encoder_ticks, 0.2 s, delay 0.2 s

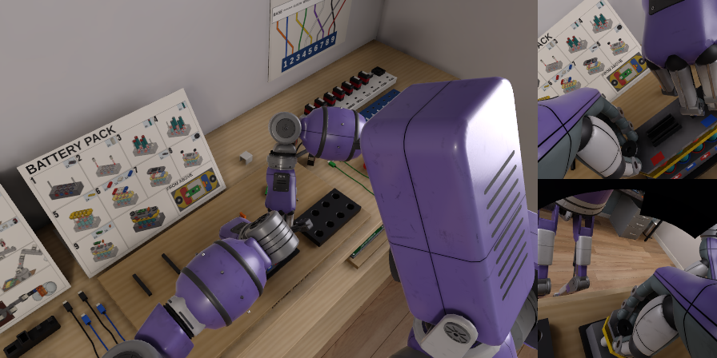R joints 108 37 -76 82 119 -94 -85, 480 -111 120, 0 1 -100, -66 75 1, 21, tips 15 29 125, 24 64 126, 7 65 125, -10 40 66. L joints 108 30 -81 122 48 -93 82, 479 13 121, 0 -1 -100, -100 9 0, 21, tips 15 -29 125, 24 -64 126, 6 -68 125, -10 -40 66. Torso joints 411. Base. Camera 108 333 889, 47 -49 -73, -70 -71 3
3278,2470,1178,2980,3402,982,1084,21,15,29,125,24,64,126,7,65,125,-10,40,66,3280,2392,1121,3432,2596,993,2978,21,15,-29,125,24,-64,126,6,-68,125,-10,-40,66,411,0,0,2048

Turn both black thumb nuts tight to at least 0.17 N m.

3302,2419,1149,2922,3407,901,962,2,16,46,120,23,54,123,6,58,123,-10,40,63,3313,2341,1083,3410,2606,902,3141,2,17,-46,120,22,-54,123,6,-60,123,-10,-41,63,411,0,0,2048
